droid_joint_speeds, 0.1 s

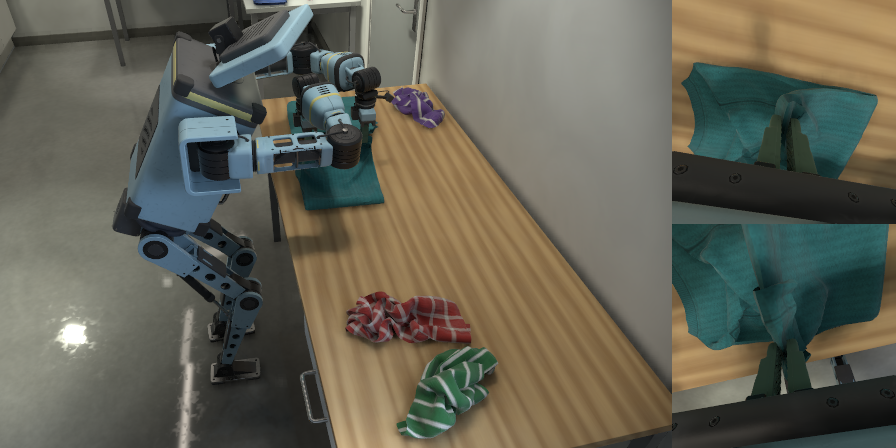R joints 116 4 -83 109 89 -98 106, 357 55 924, 0 0 -100, -3 -100 0, 9. L joints 119 17 -84 83 -91 95 -117, 547 52 927, 0 0 -100, -5 -100 0, 8. Torso joints 377. Base. Camera 98 -1506 1893, 17 75 -64, 98 -22 0

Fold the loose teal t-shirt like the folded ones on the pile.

[-0.08, -0.25, -0.11, -0.25, -0.13, 0.08, 0.00, 0.94, -0.09, 0.27, -0.03, 0.18, -0.06, -0.07, -0.09, 0.94, 0.000, 0.000, 0.000, 0.00]
